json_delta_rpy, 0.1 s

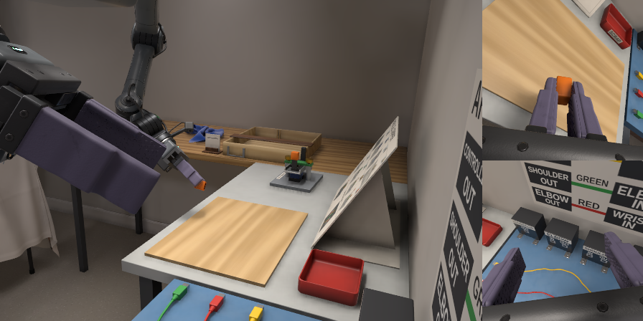R 374 -435 1178, 79 27 -55, 38 -92 9, 94. L 181 223 925, 78 -22 -58, 9 -89 45, 17. Base. Camera 506 -677 1263, -22 94 -28, 97 23 3

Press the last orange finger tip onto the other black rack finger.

{"left": {"position": {"x": 6.1, "y": 11.7, "z": 2.4}, "rotation": {"roll": -2.9, "pitch": 1.5, "yaw": 2.3}, "grip": 0.00}}
